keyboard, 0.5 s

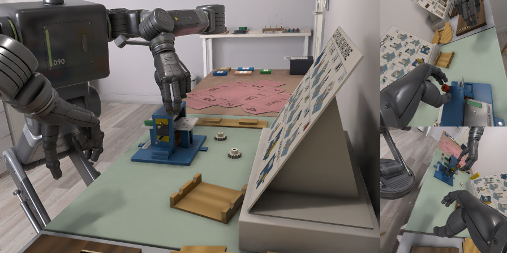R -226 278 598, 0 100 0, 52 0 86, 65, tips 15 7 124, 24 87 125, 6 86 125, -10 40 66, -21 39 59. L -65 266 868, 3 100 0, -33 1 94, 29, tips 15 -25 124, 24 -68 125, 6 -69 125, -10 -40 64, -21 -39 59. Base. Camera 402, -2 34 94, 100 5 0

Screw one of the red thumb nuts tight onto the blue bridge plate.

R> x1 L> d16 r1 w18 q5 j2 ring 0 -1 1
